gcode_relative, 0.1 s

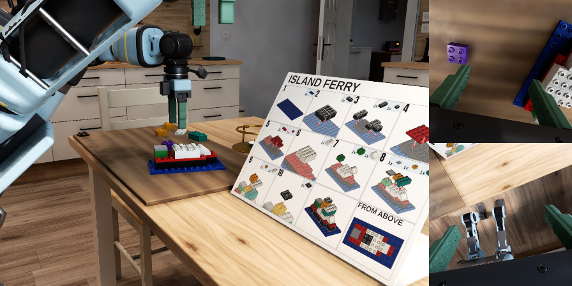R 419 -199 371, 0 0 -100, 0 -100 0, 110. L 498 294 109, -1 -1 -100, 3 -100 1, 78. Base. Camera 190 -823 341, 34 91 -25, 94 -35 0

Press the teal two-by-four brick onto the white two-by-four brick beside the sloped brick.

T2 G91 G1 X16.1 Y22.8 Z-2.6 A0.1 B-0.4 C1.9 S77.8
